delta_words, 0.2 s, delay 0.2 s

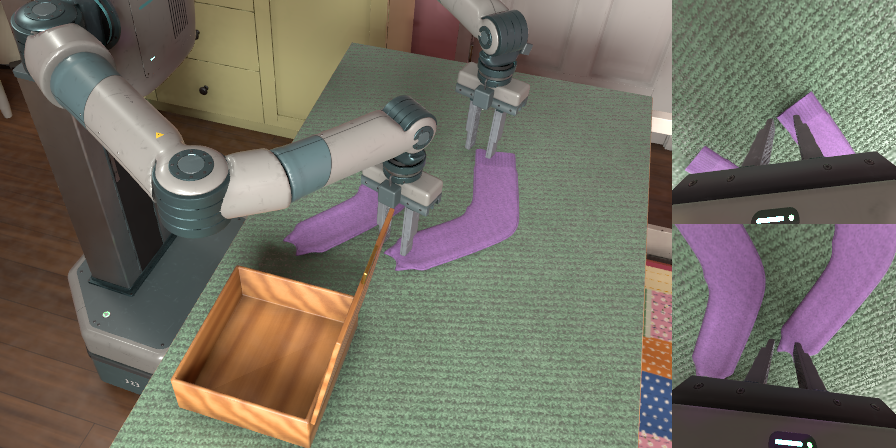R 106 918 848, -1 100 0, 79 0 -61, 35. L 295 917 1109, 0 100 0, 80 0 -60, 35. Base. Camera 945, 0 72 70, 100 0 0

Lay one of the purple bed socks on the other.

R right 6 down 17 near 4 tipaway 0 close 12 L right 5 down 18 near 5 tipaway 0 close 12 B500500500
